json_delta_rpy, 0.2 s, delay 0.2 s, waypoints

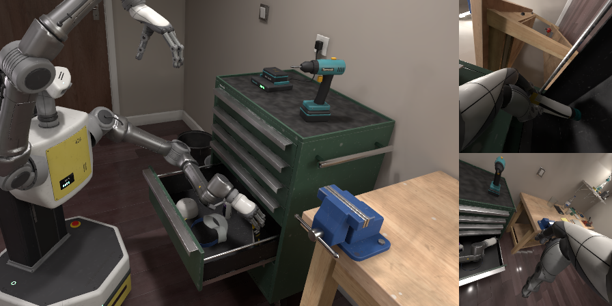R 488 1 856, 0 0 -100, 100 0 0, 104, tips 9 -10 133, 25 112 135, 7 113 135, -11 113 131. L 808 227 155, 52 27 -81, -77 55 -31, 7, tips 16 -38 135, 26 -60 136, 7 -62 135, -11 -56 132. Camera 972 -961 1163, -22 84 -49, 95 30 8

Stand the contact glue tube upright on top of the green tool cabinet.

{"right": {"position": {"x": 0.2, "y": 0.0, "z": 0.1}, "rotation": {"roll": 0.0, "pitch": -0.1, "yaw": 0.0}}, "left": {"position": {"x": -69.8, "y": -11.2, "z": 60.0}, "rotation": {"roll": -0.2, "pitch": 0.1, "yaw": 0.0}, "grip": 0.00, "thumb": {"thumb_x": 1.0, "thumb_y": -12.5, "thumb_z": -4.0}, "index": {"index_x": -1.6, "index_y": 7.1, "index_z": -2.8}, "middle": {"middle_x": -0.3, "middle_y": 1.6, "middle_z": -0.9}, "ring": {"ring_x": 0.0, "ring_y": 2.0, "ring_z": -1.0}}}
